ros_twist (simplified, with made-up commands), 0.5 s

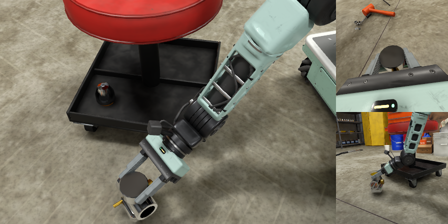R 903 76 122, 82 33 -48, 37 -93 0, 60. Camera 887 430 775, -12 -64 -76, -98 22 -2

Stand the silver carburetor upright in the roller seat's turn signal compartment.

twist: {linear: {x: -0.001, y: -0.001, z: 0.060}, angular: {x: 0.00, y: 0.00, z: 0.00}}
gripper: {position: 0.049}
